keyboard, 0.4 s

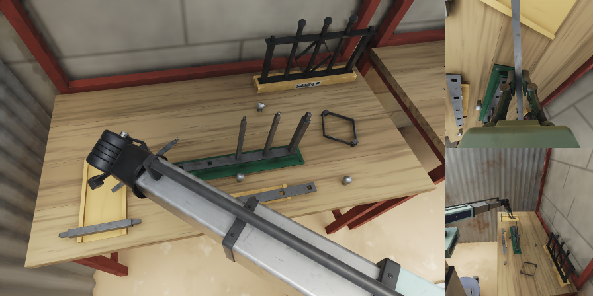R -198 644 333, 0 93 37, -60 -30 74, 12. Base. Camera 761, 2 85 52, 100 -3 0

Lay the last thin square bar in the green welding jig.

> d50 r33 w12 i11 q10 l8 x12
